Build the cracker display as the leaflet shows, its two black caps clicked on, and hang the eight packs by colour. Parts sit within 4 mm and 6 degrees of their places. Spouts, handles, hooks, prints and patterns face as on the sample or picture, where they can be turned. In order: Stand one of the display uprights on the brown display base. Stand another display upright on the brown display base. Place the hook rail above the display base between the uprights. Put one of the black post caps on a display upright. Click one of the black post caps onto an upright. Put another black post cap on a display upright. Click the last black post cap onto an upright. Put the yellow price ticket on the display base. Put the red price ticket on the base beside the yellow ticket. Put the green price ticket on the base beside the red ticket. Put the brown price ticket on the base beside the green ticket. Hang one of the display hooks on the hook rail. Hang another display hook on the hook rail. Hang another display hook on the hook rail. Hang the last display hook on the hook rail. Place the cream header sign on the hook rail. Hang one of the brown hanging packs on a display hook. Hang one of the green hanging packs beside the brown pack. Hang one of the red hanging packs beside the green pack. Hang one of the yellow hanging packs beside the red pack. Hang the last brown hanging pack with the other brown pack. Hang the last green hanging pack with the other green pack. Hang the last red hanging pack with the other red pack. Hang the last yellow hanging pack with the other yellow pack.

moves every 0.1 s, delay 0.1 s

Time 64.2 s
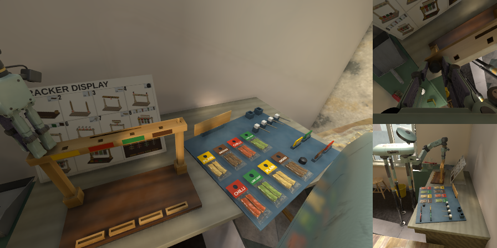C535 R417560316500600500599500483033e411537235 E460536

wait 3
R500496500
R500492500
R501489500
R502488500
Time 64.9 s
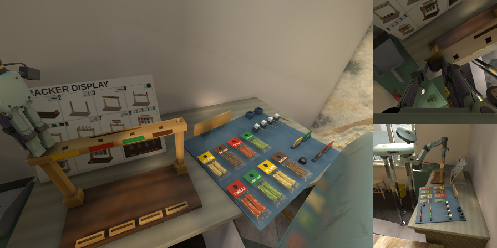C535 R417558316500600500599500483033e411536235 E460536

R504491499
R505495499
R503498499
hold
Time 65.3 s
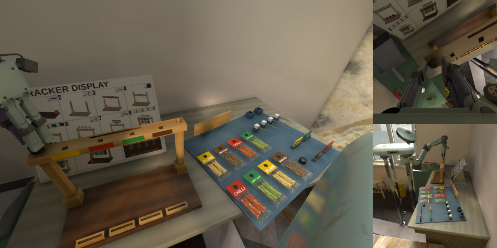C535 R419554316500600500599500483033e412534236 E460536

hold
R500500500500500500467
hold
hold
hold
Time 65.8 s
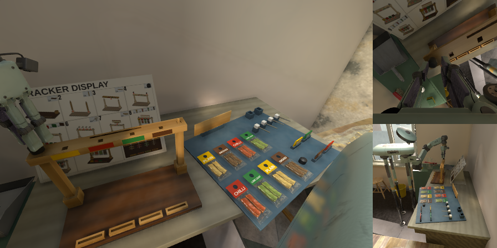C535 R419554316500600500599500483029e412534236 E460536

hold
hold
hold
hold
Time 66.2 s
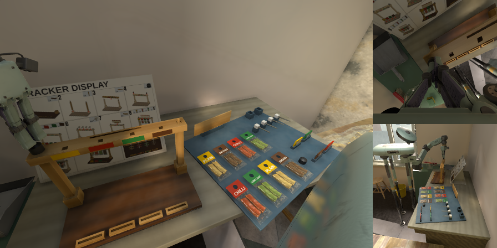C535 R419554316500600500599500483000e412534236 E460536

R500502500
R500505500
R500507500
R500506500
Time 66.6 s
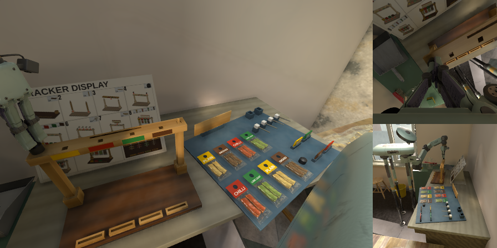C535 R419555316500600500599500483000e412535235 E460536

R499508500
R498510501
R498511501
hold
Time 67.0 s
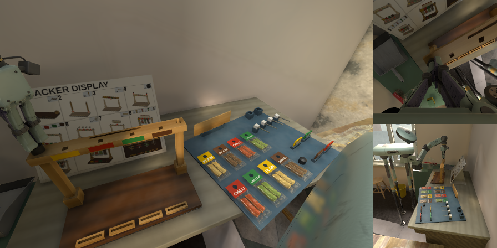C535 R419556316499600501599501483000e412535235 E460536

hold
R498513500
R498514501
R498516501
R498516501
R498517501
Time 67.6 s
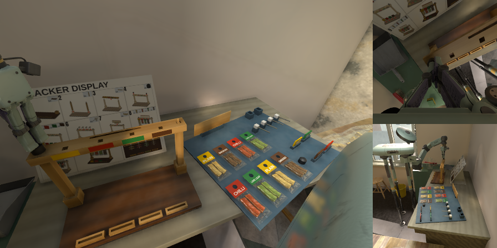C535 R419556316499600501599501483000e411535236 E460536

hold
hold
R499509500
R500501500
R503494500
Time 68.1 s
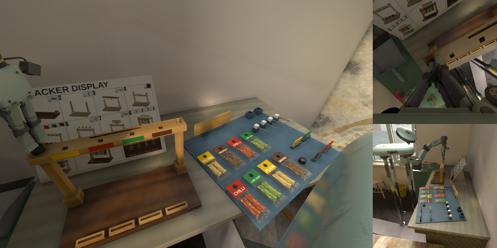C535 R419556316499600500599501483000e412535235 E460536

R509487499500501499538
R522488501500502500500
R534495504500503500500
R546500507500504500500
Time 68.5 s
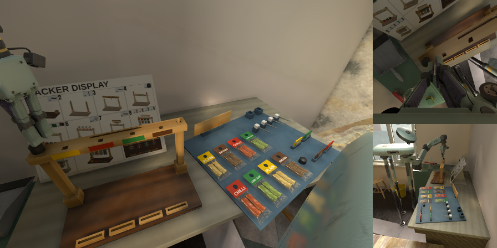C535 R426552316499600500598501481007e413532236 E460536

R553501507500504500500
R557501507500504500500
R558501508500505499500e504494524
R558502509500505499500e500499533
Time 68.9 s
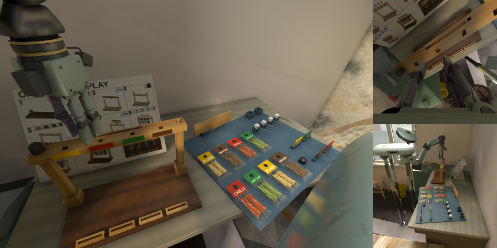C535 R448552319499600500597501475038e416528241 E460536

R556503509500504499500e501501538
R557504509500504499500e504501542
R557505509500505499500e507502545
R555507510500505499500e511502547
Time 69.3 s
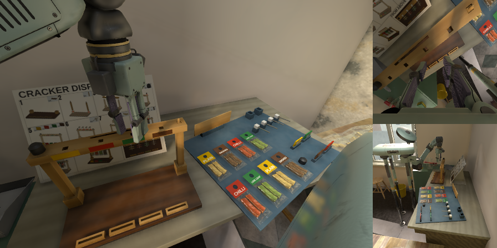C535 R472554323499600500595501469038e418527257 E460536

R556508511500505499500e515503549
R556509511500504499500e519503549
R555510511500504499500e523502548
R555512512501505499500e527504548
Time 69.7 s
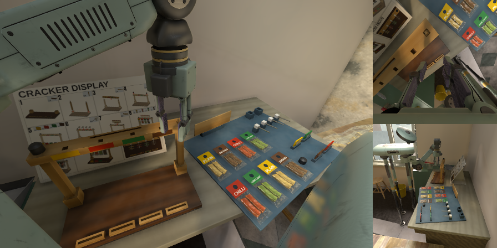C535 R496557327499600500593500463038e425527277 E460536

R555513513501505499500e531512554
R554513513500504499500e534519556
R554513513500504499500e538515548
R554513513501505500500e543515544
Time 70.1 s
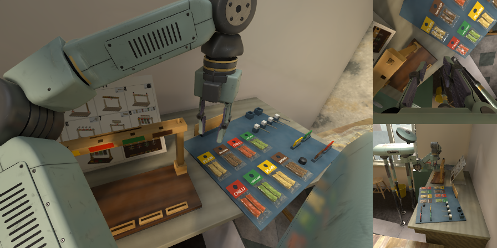C535 R519562332500600499590500456038e438532299 E460536

R555513512501505500500e545512537
R555514513500505499500e546506528
R555515513500504499500e546502522
R553515513501504499500e546502518
